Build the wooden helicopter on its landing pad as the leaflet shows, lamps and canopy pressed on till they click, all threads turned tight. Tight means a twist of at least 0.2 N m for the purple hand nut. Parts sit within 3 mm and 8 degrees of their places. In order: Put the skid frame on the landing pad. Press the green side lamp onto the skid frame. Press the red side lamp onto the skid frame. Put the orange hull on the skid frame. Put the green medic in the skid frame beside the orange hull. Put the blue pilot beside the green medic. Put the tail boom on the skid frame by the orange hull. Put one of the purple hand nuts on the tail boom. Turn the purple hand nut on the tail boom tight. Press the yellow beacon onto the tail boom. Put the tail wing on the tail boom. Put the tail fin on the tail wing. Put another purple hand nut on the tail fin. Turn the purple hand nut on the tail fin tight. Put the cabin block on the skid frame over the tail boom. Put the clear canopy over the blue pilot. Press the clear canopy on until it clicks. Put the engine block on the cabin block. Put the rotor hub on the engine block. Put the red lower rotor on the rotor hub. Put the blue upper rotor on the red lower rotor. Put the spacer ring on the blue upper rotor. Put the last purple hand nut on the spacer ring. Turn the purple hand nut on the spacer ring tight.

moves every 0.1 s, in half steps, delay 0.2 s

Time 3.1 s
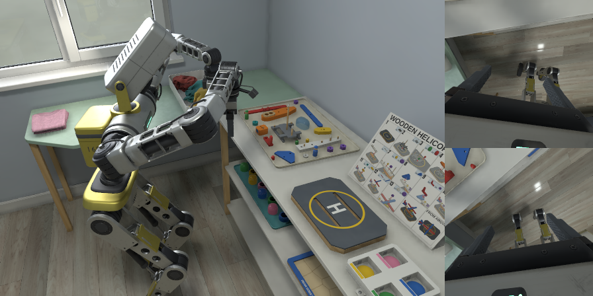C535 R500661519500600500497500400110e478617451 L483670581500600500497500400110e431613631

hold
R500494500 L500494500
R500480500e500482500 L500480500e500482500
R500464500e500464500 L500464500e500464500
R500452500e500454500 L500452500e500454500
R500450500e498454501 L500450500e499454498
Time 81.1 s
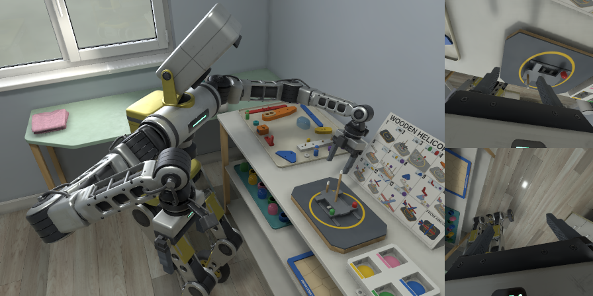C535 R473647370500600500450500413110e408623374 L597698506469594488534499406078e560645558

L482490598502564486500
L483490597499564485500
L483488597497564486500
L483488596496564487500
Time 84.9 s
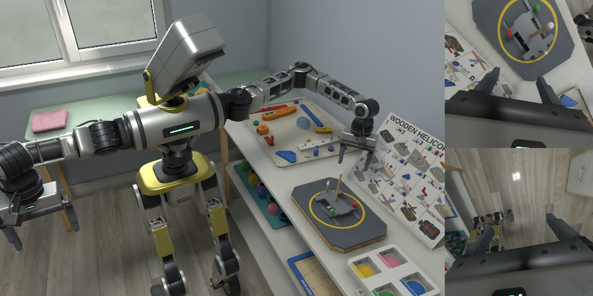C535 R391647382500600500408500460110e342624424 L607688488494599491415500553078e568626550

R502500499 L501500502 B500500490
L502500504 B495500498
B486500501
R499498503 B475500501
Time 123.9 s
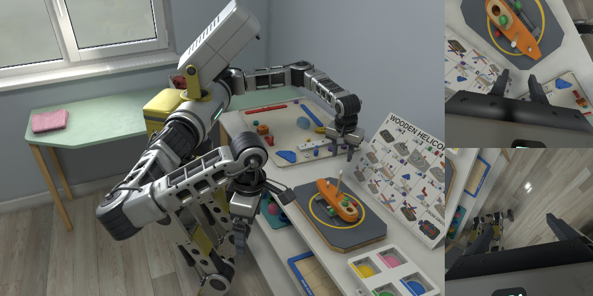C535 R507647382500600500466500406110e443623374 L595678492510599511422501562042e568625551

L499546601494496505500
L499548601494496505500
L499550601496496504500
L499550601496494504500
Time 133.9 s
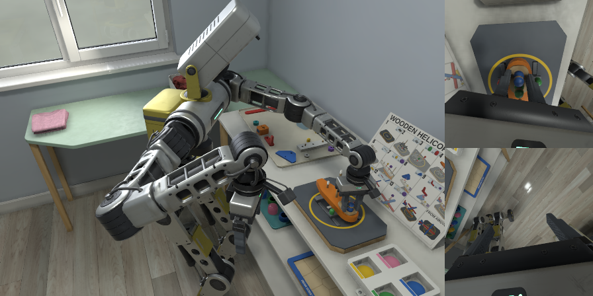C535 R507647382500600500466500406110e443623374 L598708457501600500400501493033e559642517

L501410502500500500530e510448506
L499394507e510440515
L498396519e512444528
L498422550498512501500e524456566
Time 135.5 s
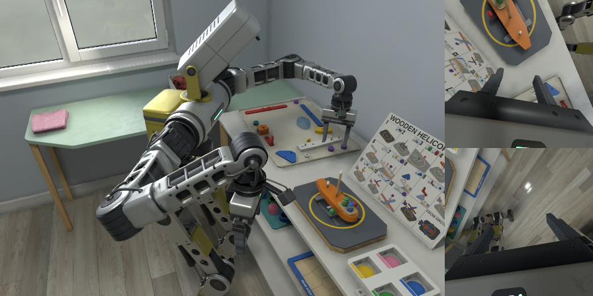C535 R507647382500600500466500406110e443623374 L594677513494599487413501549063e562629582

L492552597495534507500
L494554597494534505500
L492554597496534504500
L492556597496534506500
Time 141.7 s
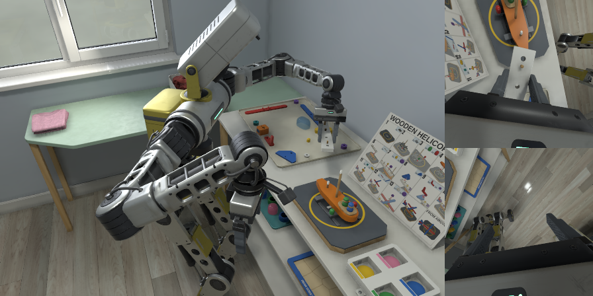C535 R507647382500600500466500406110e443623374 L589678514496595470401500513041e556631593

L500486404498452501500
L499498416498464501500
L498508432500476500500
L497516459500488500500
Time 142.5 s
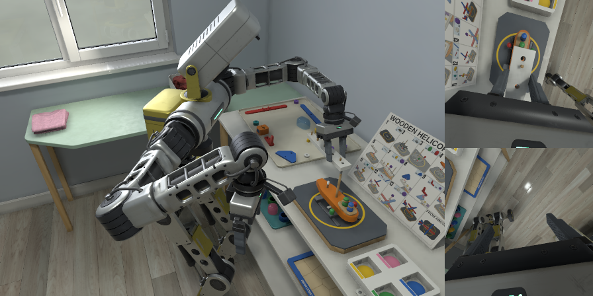C535 R507647382500600500466500406110e443623374 L588675483510595471406500467041e566627569

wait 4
L500500500
L500502500500498500500
L499506498
L499510498
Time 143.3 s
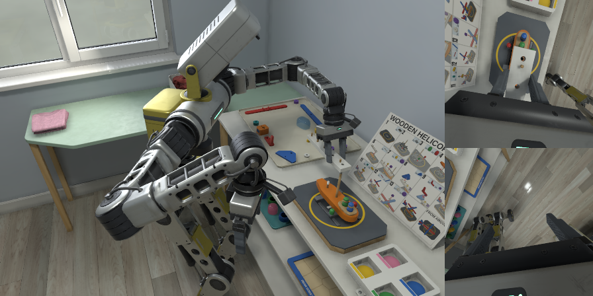C535 R507647382500600500466500406110e443623374 L588676483510595471405500467041e566627569

L500510500
L500510500
L500510500
L500512500
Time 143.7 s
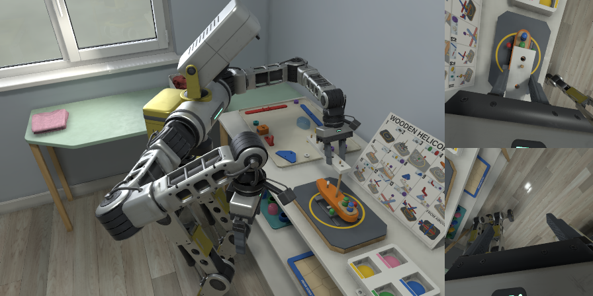C535 R507647382500600500466500406110e443623374 L588678483510595471406500467041e566628569

L500512500
L500510500
L500508500
L500506500
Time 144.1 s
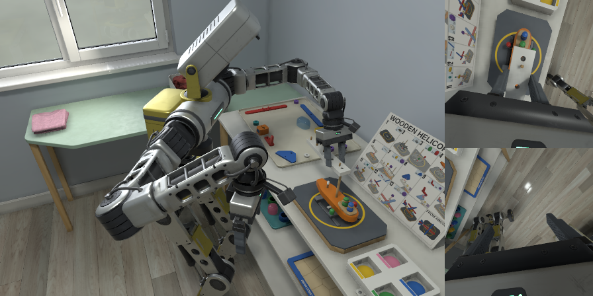C535 R507647382500600500466500406110e443623374 L588680483511595471406500467041e566629569

L500504500
L500506500
L500508500
hold
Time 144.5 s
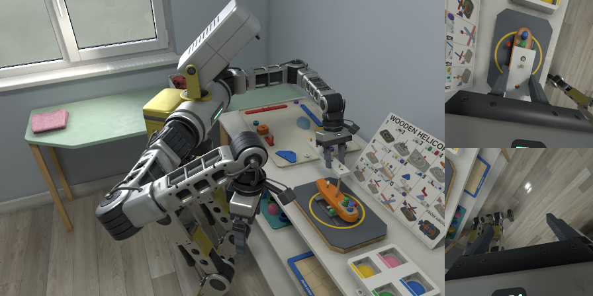C535 R507647382500600500466500406110e443623374 L588681483511595470406500467041e566630569

hold
L500500500
hold
hold
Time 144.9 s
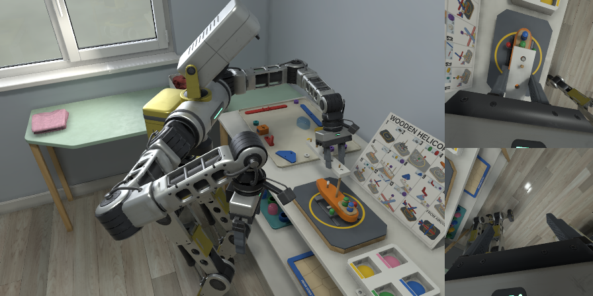C535 R507647382500600500466500406110e443623374 L588681483511595470406500466041e566630569

L500500500500500500500
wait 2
L498500501503502501500
L499500503504502500500
L499500503504502500500
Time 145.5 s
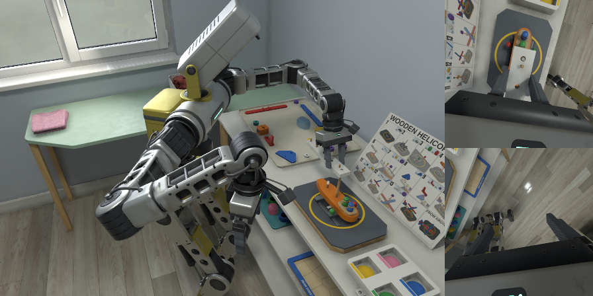C535 R507647382500600500466500406110e443623374 L588681483511595470406500467041e566630569

L497498499
hold
L498500496
L501500497
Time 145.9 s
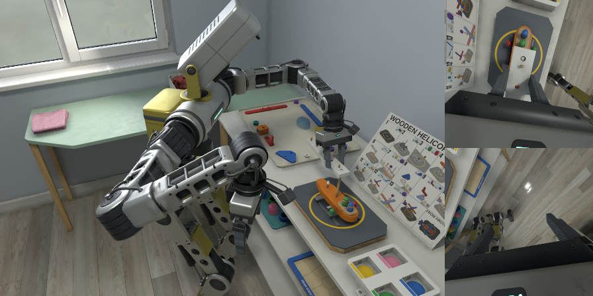C535 R507647382500600500466500406110e443623374 L588681483510596472405501468041e566630568

L504500498
hold
L503500501
hold
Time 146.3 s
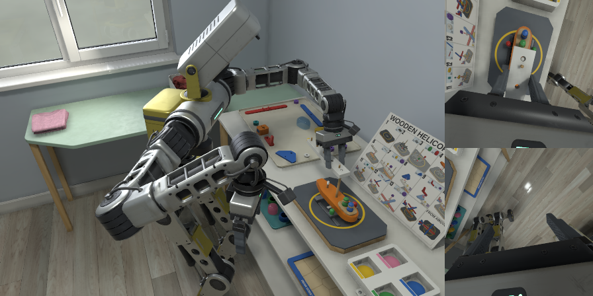C535 R507647382500600500466500406110e443623374 L589681483510596473405501468041e567630568

L502500504
L500500504
L498502501
hold
hold
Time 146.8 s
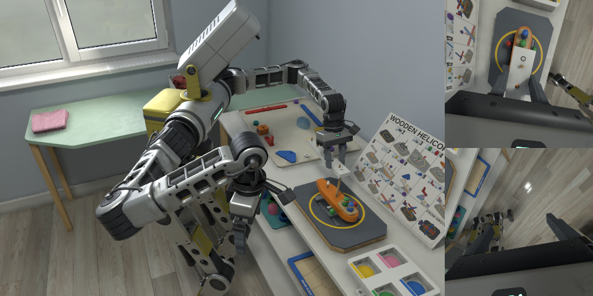C535 R507647382500600500466500406110e443623374 L589681483510596472405501468041e566630568

hold
L500502500
L500504500
L500504500
L500502500
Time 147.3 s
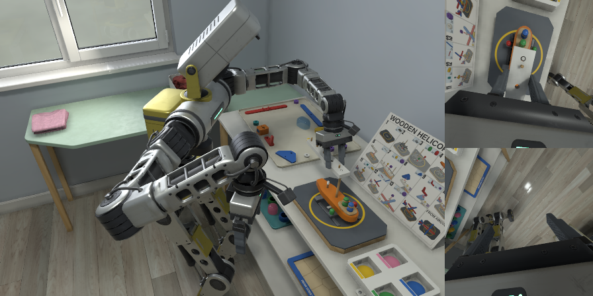C535 R507647382500600500466500406110e443623374 L588682483510596472405501468041e566630568

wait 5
L498500501
hold
hold
L501512502
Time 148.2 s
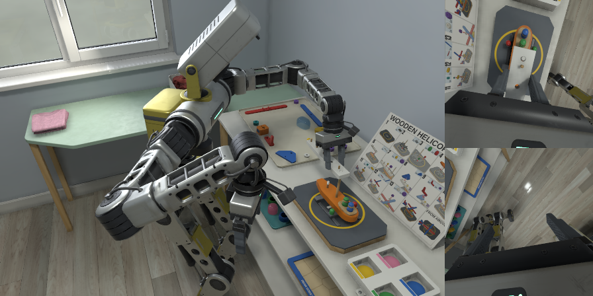C535 R507647382500600500466500406110e443623374 L588683483510596472405501468041e566630568

L500528500
L500544500
L498552501
L498552501
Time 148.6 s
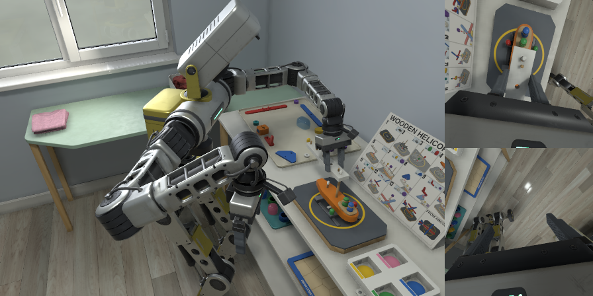C535 R507647382500600500466500406110e443623374 L588687483510596472405501468041e566632568

L498548501501498502500
L500536500
L500524500
L500512500
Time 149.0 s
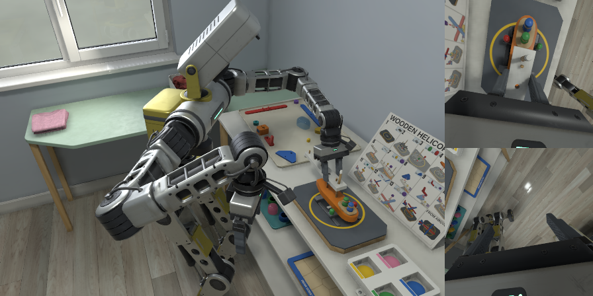C535 R507647382500600500466500406110e443623374 L588697483510596472406500467041e566637568

hold
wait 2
L500500500
L500506500
L500510500
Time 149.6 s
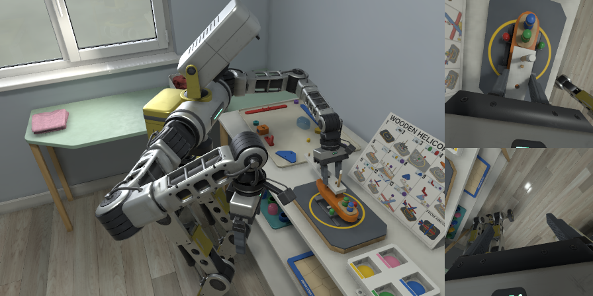C535 R507647382500600500466500406110e443623374 L588700483510596473406500467041e566639567

L500512500
L500512500e500498500
L500512500
L500510500
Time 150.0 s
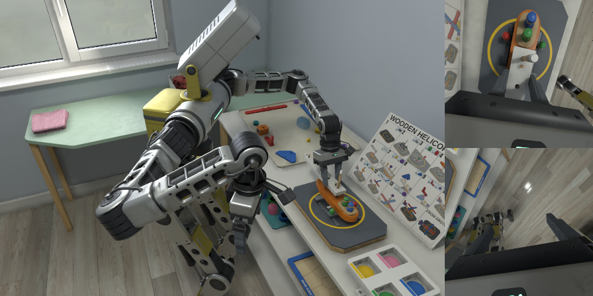C535 R507647382500600500466500406110e443623374 L588702483510596473406500467041e566640567

L498512501
L500512500
L500510500
L500510500
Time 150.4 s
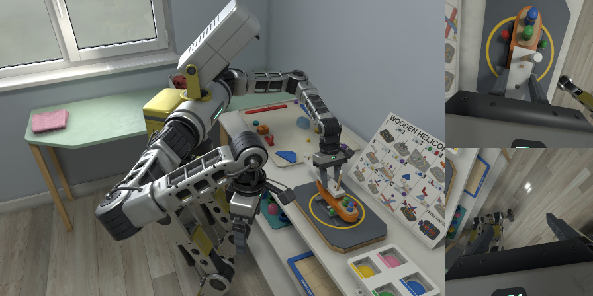C535 R507647382500600500466500406110e442623374 L588704483510596473406500467041e566640567

L501510502
L501510502
L500508500
L500506500500498500500
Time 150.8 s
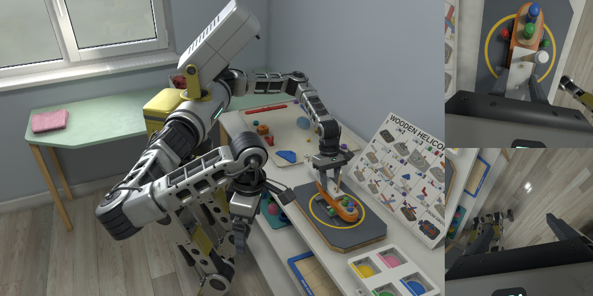C535 R507647382500600500466500406110e442623374 L588707483510596473406500467041e566641567

L500506500
hold
hold
hold
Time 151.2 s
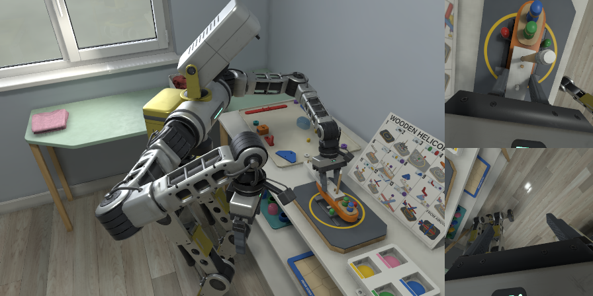C535 R507647382500600500466500406110e442623374 L588708483510596472406500466041e566642567

L500502500502500499512
hold
hold
hold
L500498500
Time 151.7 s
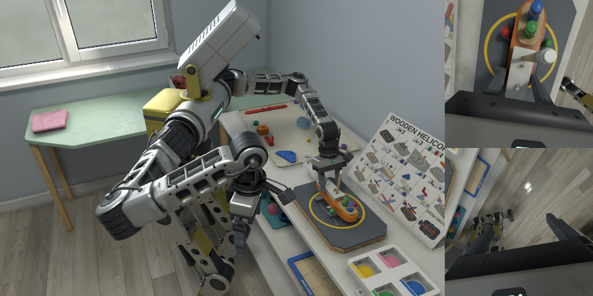C535 R507647382500600500466500406110e442623374 L588708483510596473406501466053e566642567

hold
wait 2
L500482500
L501460502
L503434505
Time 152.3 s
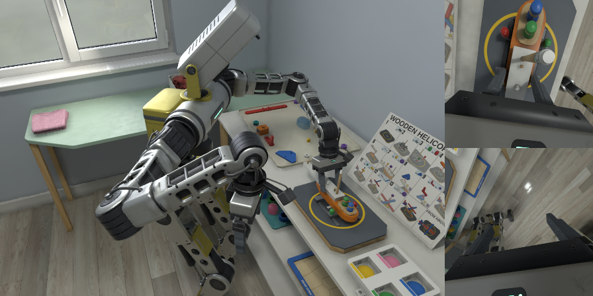C535 R507647382500600500466500406110e442623374 L588708483510596473406501466053e566642567

L504422516500498500493
L513446549504494503500e493466539
L526484583506488504500
L533510602509484505500
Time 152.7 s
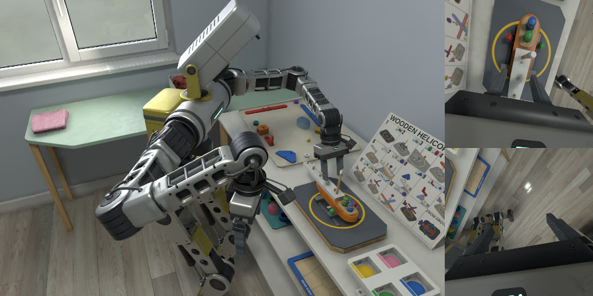C535 R507647382500600500466500406110e442623374 L589694486511596473406501465046e566637569

L532520605509484505500
L530524606509484505500
L530526606509482505500e474500551
L532524605510482506500
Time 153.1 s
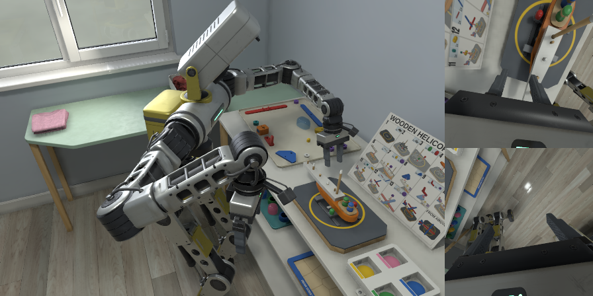C535 R507647382500600500466500406110e443624374 L595696507510597480411500455046e562635582

L532524605510482506500
L530526606510482506500
L530524606509482505500
L530524606507482505500
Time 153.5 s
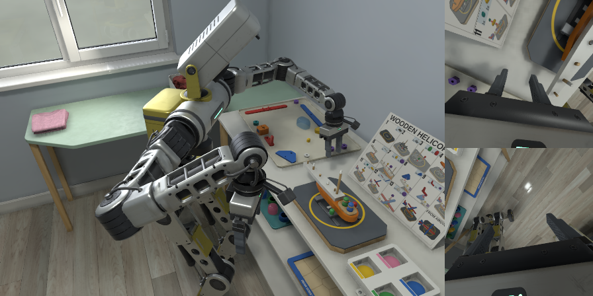C535 R507647382500600500466500406110e442623374 L602701529508599488417500444046e556636592

L531524603508482507500e482498522
L531522603508484507500
L529520599508484507500
L525520586507486505500
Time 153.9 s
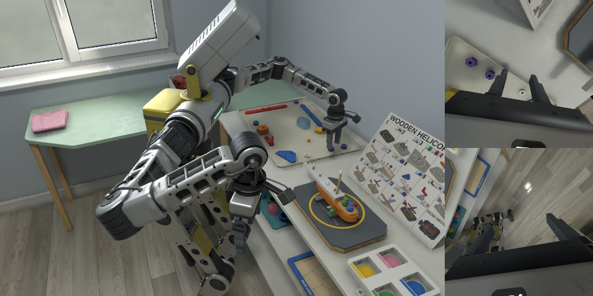C535 R507647382500600500466500406110e442623374 L608706552504600494426499433046e551636599

L521516570506488504500
L513510549504492503500
L509506531504494503500
L504504516
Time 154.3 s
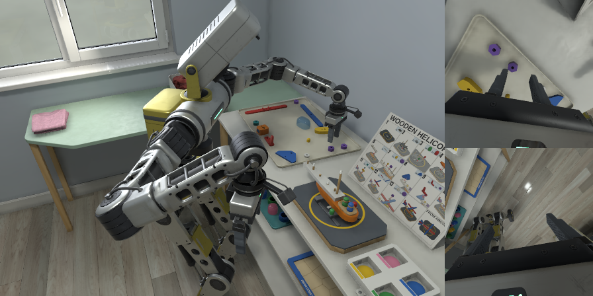C535 R507647382500600500466500406110e443623374 L613710569501600499432500426046e550638600

L503502505
hold
hold
hold
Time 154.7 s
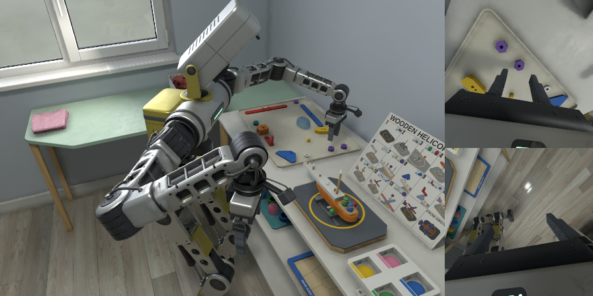C535 R507647382500600500466500406110e443623374 L614711572500600500434500425046e550638600

L499514498500500500497
L499530498500502500497
L500546500
L502552499
L500550500e507512488
